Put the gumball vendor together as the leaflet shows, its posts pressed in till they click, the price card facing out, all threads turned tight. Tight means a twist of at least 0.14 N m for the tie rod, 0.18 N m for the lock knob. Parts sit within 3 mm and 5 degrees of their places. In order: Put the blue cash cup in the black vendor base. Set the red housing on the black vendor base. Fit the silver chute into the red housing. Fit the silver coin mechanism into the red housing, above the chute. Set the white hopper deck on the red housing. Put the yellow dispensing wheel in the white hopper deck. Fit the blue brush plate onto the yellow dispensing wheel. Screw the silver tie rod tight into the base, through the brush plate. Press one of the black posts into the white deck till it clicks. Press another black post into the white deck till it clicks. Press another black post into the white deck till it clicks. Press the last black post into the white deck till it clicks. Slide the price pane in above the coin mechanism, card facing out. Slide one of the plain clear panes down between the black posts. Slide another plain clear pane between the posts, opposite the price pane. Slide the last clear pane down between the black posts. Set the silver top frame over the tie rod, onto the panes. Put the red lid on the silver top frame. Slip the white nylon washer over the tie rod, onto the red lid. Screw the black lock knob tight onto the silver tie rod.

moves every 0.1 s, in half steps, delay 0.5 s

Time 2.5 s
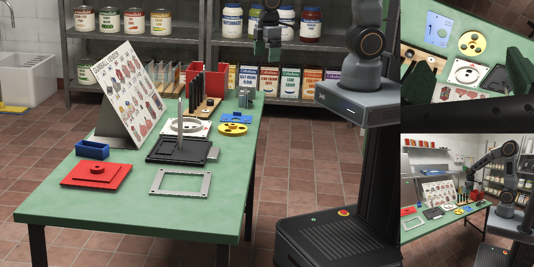C523 R552623720499600500539500408094e625531730

B549499492
B555499491
B560499491
B565499492
B567499491
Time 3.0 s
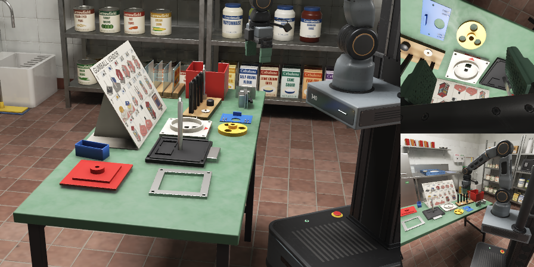C523 R542623718499600500538500408094e617531727

B566499491
B564500491
B561500492
B557500491
B550500491
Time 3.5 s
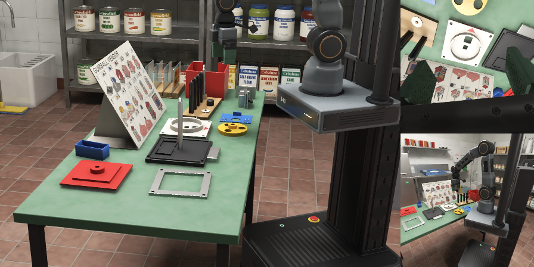C523 R511623709499600500535500406094e588531716

B542500493
B533500495
B523500496
B513500498
hold
